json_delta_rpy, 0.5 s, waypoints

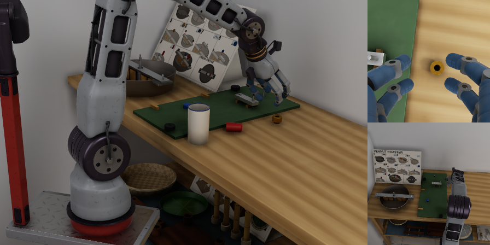R 708 -374 83, 39 -29 -88, -55 -84 3, 44, tips 18 -30 146, 18 30 146, -18 30 146, -18 -30 146. Camera -901 -531 656, 89 23 -38, 26 -97 2

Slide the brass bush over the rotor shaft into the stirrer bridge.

{"arm": {"position": {"x": 9.2, "y": -29.6, "z": -16.3}, "rotation": {"roll": -0.2, "pitch": -2.5, "yaw": -6.6}, "thumb": {"thumb_x": 0.0, "thumb_y": -0.2, "thumb_z": 0.1}, "index": {"index_x": 0.0, "index_y": 0.7, "index_z": 0.0}, "middle": {"middle_x": 0.0, "middle_y": 0.8, "middle_z": -0.1}, "ring": {"ring_x": 0.0, "ring_y": -0.6, "ring_z": -0.1}}}
